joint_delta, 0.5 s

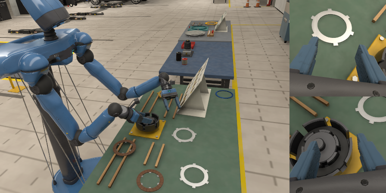R joints -9 14 122 31 -88 154, 567 -18 115, 54 61 -58, 75 -66 0, 64. L joints 8 34 86 49 -90 128, 699 131 112, 44 -70 -56, -85 -53 0, 64. Torso joints 584. Base. Camera 918 -1006 848, -29 82 -49, 95 30 -6

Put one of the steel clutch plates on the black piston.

R680527459603452409500 L417535382441659525500 B500500500
